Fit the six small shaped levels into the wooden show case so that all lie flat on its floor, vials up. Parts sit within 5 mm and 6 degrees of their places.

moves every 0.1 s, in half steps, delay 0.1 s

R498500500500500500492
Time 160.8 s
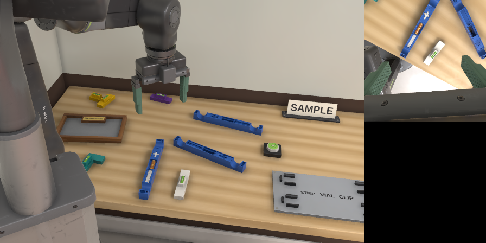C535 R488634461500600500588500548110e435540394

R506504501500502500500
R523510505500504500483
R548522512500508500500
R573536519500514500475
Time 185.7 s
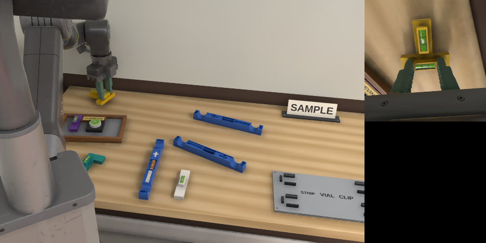C535 R435681551500600500547500588035e424581469

R482438422500552500500
R476466394498566500500
R473486383498574500500
R473494381500576500500
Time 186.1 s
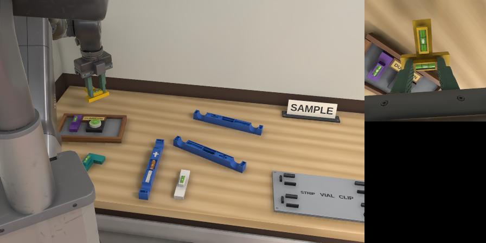C535 R431670533500600500579500562035e423566455

R475500382500574500500
R475504386500568500500
R478512404498554502500
R482518426498538502500
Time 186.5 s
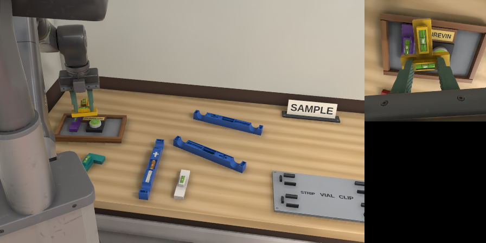C535 R425671508500600501599500514035e421554438

R490524457498522500500
R495522480500510500500
R499514494
hold
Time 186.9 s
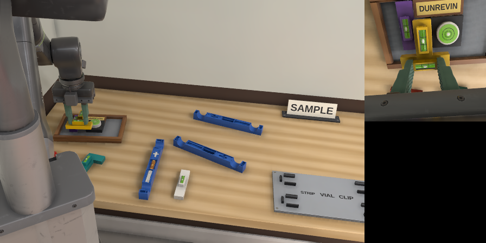C535 R423676500500600500600500499035e420552434

hold
hold
R500504498
R500510498
R500516498
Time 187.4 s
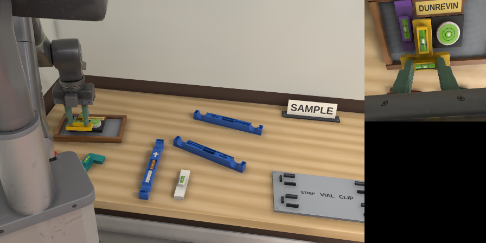C535 R423677500500600500600500499035e420552435

R500518498
R500520498
R500518498
R500514498
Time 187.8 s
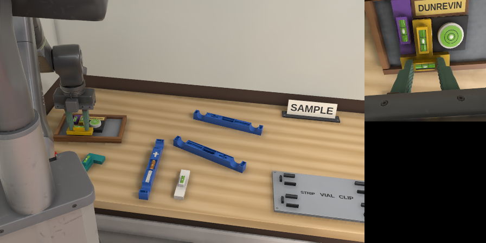C535 R423681500500600500600500499035e419554437

R500510498
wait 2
R500502498500500500510
R500502498500500500506
hold
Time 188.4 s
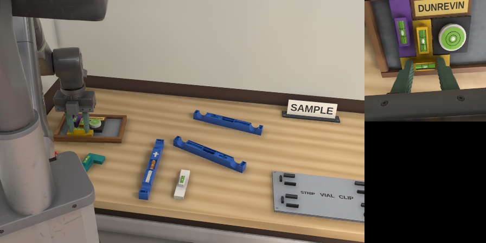C535 R423683500500600500600500499035e419555439

hold
hold
R502498498
hold
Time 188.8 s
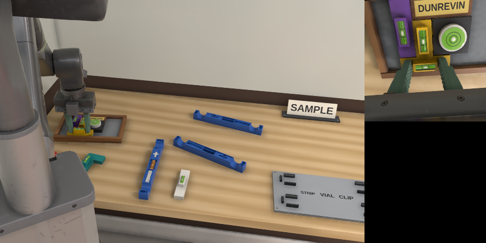C535 R423683500500600500600500499041e419555439

hold
hold
R500480498
R497464490500502500500
R488456457500508500500
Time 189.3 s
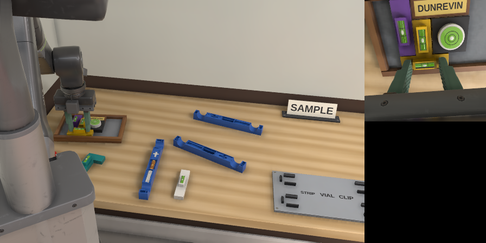C535 R423681500500600500600500499041e419554438

R478460420500516500487
R470474395500520500500
R467490385500524500500
R470502389500522500500
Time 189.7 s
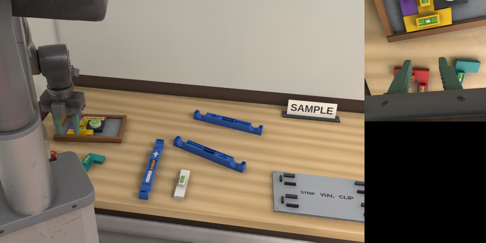C535 R419674483500600500599500487041e419547423

R473510403500518500500
R481516434498512500500
R489518463498506500500
R496512484
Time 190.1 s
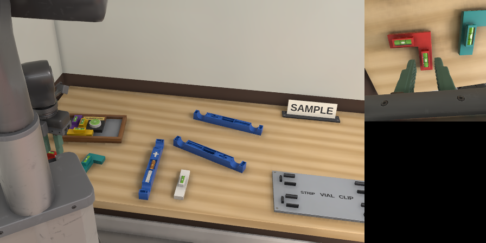C535 R414677465500600500597500475028e419543411

hold
hold
R500500500
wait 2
R500500500
